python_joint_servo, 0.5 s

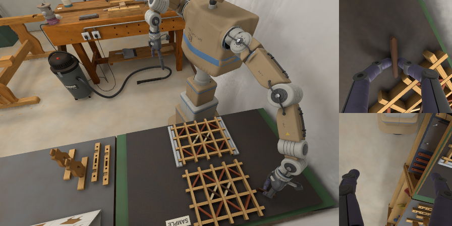R joints 122 -5 -96 84 -84 32 90, 345 -24 339, 0 0 -100, 0 100 0, 126, tips 0 -74 146, 0 74 147. L joints 41 83 -109 41 -12 33 -60, 168 806 41, 21 15 -97, 78 58 26, 8, tips 0 11 146, 0 -14 147. Torso joints 580. Base. Camera 627 752 881, -24 -56 -79, -90 44 -4
right.servo_j([2.122, -0.096, -1.682, 1.474, -1.458, 0.553, 1.572])
right.gripper.move(0.126)
right.move_thumb(0.000, -0.074, 0.146)
right.move_index(0.000, 0.074, 0.147)
left.servo_j([0.714, 1.444, -1.895, 0.710, -0.209, 0.580, -1.052])
left.gripper.move(0.008)
left.move_thumb(0.000, 0.011, 0.146)
left.move_index(0.000, -0.014, 0.147)
torso.move(0.580)
base.move(0.000, 0.000, 0.000)

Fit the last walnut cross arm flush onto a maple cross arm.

left.servo_j([0.861, 1.530, -1.881, 0.806, -0.380, 0.532, -1.190])
left.gripper.move(0.000)
left.move_thumb(0.000, -0.018, 0.128)
left.move_index(0.000, 0.028, 0.118)
